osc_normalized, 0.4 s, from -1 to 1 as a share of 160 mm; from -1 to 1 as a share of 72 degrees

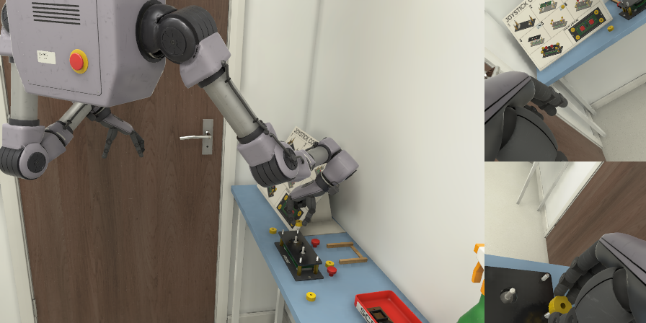R 405 -413 891, 0 1 -100, -9 100 1, 17, tips 15 30 124, 22 62 126, 5 62 125, -12 42 56, -28 40 51. L 320 190 1019, 0 0 -100, -70 72 0, 96, tips 15 12 123, 26 -105 124, 5 -106 125, -16 -106 122, -40 -102 103. Base. Camera -721 -684 1484, 87 37 -34, 41 -91 6

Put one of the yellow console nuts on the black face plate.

[-0.001, 0.004, -0.058, 0.000, 0.000, 0.000, 0.95, 0.000, 0.000, 0.000, 0.000, 0.000, 0.000, 0.000, 0.000, 0.000, 0.000, 0.000, 0.000, 0.000, 0.000, 0.000, 0.000, 0.000, 0.000, 0.000, 0.000, 0.000, -1.00, 0.000, 0.000, 0.000, 0.000, 0.000, 0.000, 0.000, 0.000, 0.000, 0.000, 0.000, 0.000, 0.000, 0.000, 0.000, 0.000, 0.000, 0.000]
